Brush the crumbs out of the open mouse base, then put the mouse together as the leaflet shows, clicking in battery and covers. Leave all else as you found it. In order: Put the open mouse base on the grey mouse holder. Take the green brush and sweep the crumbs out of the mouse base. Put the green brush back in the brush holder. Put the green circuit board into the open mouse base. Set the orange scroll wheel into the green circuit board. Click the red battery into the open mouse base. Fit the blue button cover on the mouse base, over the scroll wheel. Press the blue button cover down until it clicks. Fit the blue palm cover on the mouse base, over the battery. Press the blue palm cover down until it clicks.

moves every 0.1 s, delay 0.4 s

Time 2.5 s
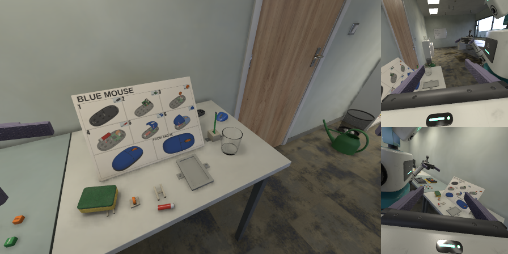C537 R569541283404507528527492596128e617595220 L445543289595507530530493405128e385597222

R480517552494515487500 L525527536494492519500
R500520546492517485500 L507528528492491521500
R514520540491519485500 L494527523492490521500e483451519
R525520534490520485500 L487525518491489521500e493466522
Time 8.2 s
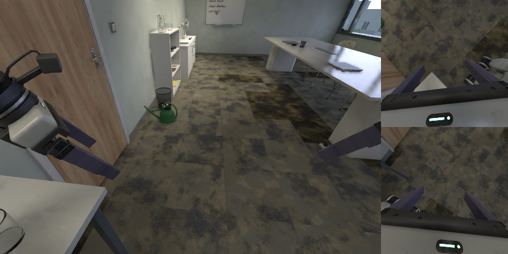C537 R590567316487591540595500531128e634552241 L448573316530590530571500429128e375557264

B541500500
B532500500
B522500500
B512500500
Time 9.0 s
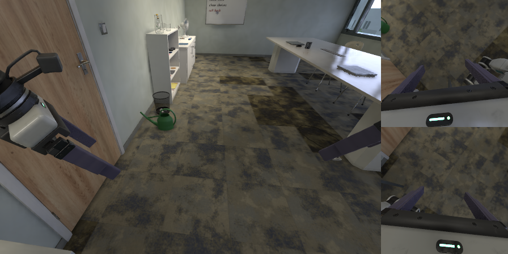C537 R589567316487591540595500531128e634552241 L448573315530591530571499429128e375556264

B503500519
B503500525
B503500530
R499500501 B504500534
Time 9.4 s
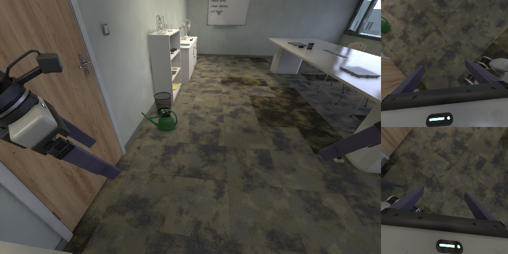C537 R589567316487591540595500531128e634552242 L448573316530590530571500429128e375557264

R499500501 B505500538
B505500543
B505500548
L499500499 B506500552
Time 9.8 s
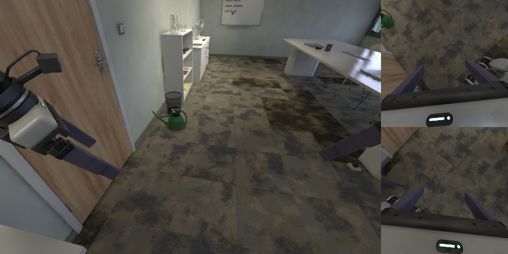C537 R589567316487591540595500531128e634552241 L448573316530590530571500429128e375557264

B506501555
R500500501 B506501559
B507500563
B507500566
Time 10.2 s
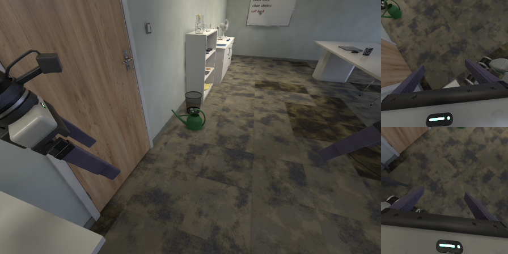C537 R589567317487591540595500531128e634552242 L448573315530590530571500429128e375556264

B508501569
B508501572
L499500500 B508500575
B508500577
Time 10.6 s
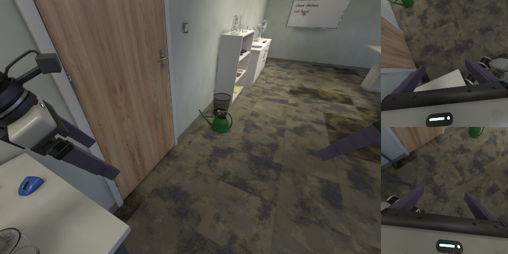C537 R589567317487591540595500531128e634552242 L448573315530590530571500429128e375556264

R500500500 B509501578
B509501580
B509501582
B509501583
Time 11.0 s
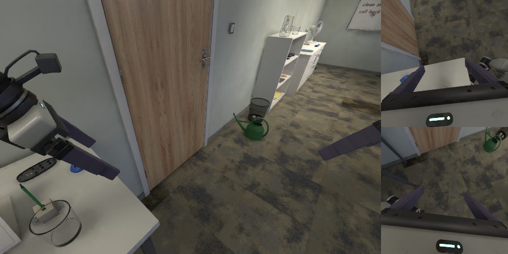C537 R589567317487591540595500531128e634552242 L448573315530590530571500429128e375556264

B509500584
B509500584
B509501584
B509501584
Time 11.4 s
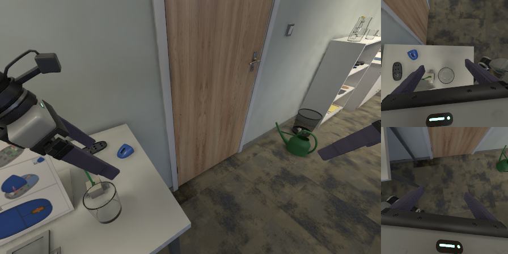C537 R589567317487591540595500531128e634552242 L448573315530590530571500429128e375556264

B510501584
B510501583
L500500500500500501500 B509501582
B508500581
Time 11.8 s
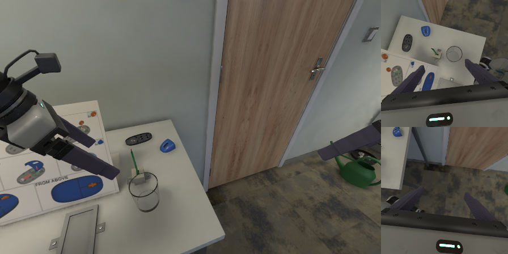C537 R589567317487591540595500531128e633552242 L448573315530590530571500429128e375556264

B508500579
B509501577
B509501575
B508500572
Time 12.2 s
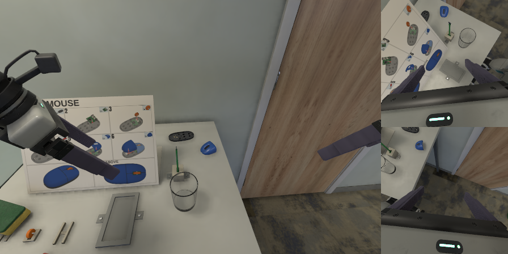C537 R589567317487591540595500531128e634552242 L448573315530591530571500429128e375556264

B507500569
B507501567
B507501564
B507500560
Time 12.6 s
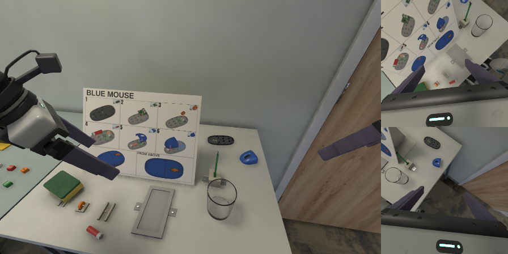C537 R589567317487591540595500531128e634552242 L448573315530591530571500429128e375556264

B506500556
L501500500 B506500552
B505500548
B505500543
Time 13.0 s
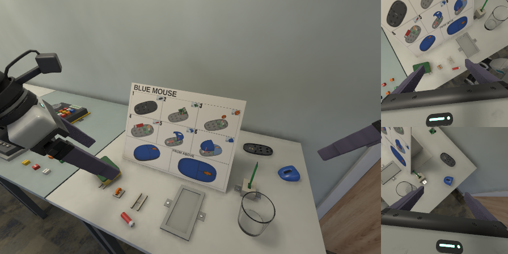C537 R589567317487591540595500531128e634552242 L448573315530591530571500429128e375556264

R501500499 B504500539
B504500535
B503501530
B503501525
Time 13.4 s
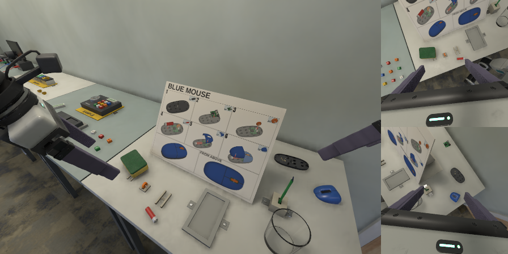C537 R589567317487591540595500531128e634552242 L448573315530591530571500429128e375556264

L501500500 B502500520
B502499515
R501500499 B501500510
hold
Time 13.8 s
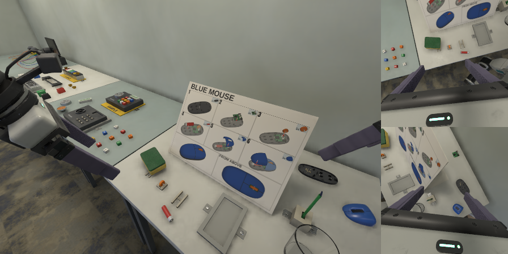C537 R589567317487591540595500531128e634552242 L448573315530591530571500429128e375556264

hold
hold
hold
hold
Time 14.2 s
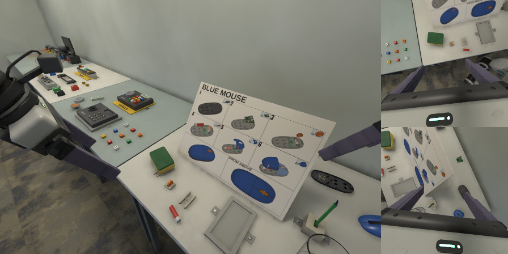C537 R589567316487591540595500531128e634552242 L448573315530591530571500429128e375556264

R501498500500501500460
R509486499499505500460e499491505
R518478497497510499460e500482505
R531498495494516499500e504486491
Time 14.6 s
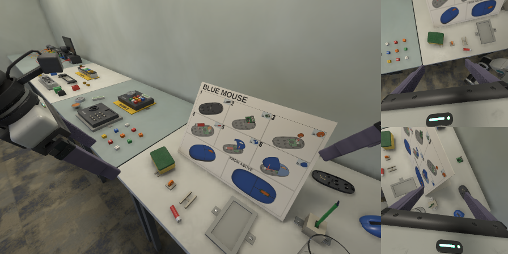C537 R589567316487591540595500531128e634552241 L448573315530591530571500429128e376556265

R541527494492523499460e507494477
R541541496491528500478
R535541499490531500500
R527536502490532501500
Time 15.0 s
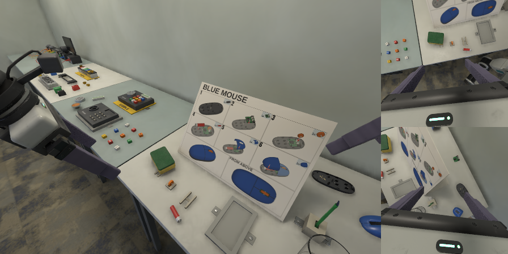C537 R594562316491592539597500523118e634548243 L448573315530591530571500429128e376556265

R521530504490533503500
R516526505490533504500
R512524506491533505500e493506520
R510522508492533506500e494501517
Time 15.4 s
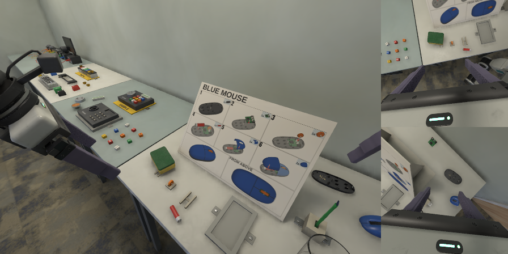C537 R610577314504596527598500483088e636547237 L448573315530591530571500429128e376556265

R508519509493533507500e495499513
R506518510495532508500e495500513
R505517512496532509500
R505517512497533510500
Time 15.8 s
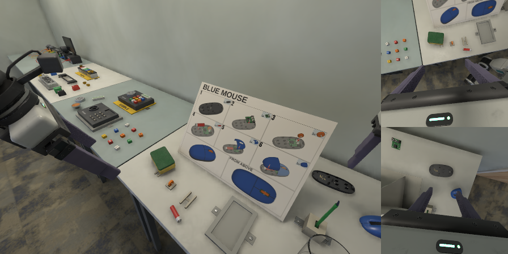C537 R618589316507599508577500437074e633551244 L448573315530591530571500429128e376556265

R504517513498533510500
R504517514499533510500
R503517515501533511500
R504519515502533510500
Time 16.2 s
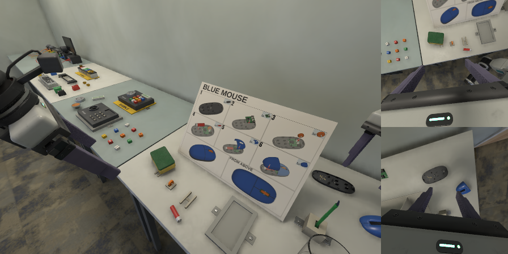C537 R621597321495600498537500407074e630552251 L448573315530591530571500429128e376556265

R504519516503532509500
R503519515504527508500
R501517512504521506500
R500510507502511503500
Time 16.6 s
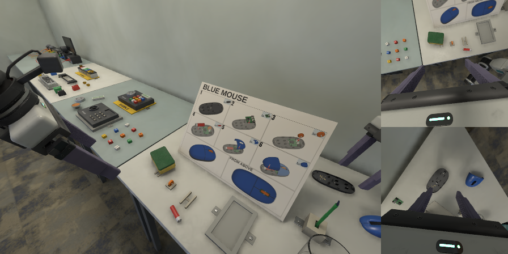C537 R623605327478597503486500401074e629555252 L448573315530591530571500429128e376556265

R500503502501503501500
hold
hold
R497509503
